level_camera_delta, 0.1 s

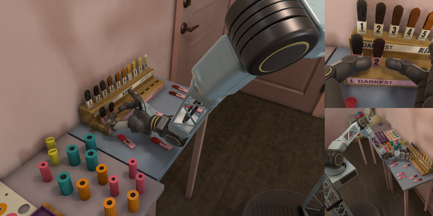R -146 595 759, -81 19 55, 55 -8 83, 24, tips 0 -25 158, 30 102 174, 0 22 160, -30 102 174. Camera 1464, 3 60 80, 100 -5 0

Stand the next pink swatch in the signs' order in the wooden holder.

R518494501488501484501t500501500i500515490m500500500r500519487
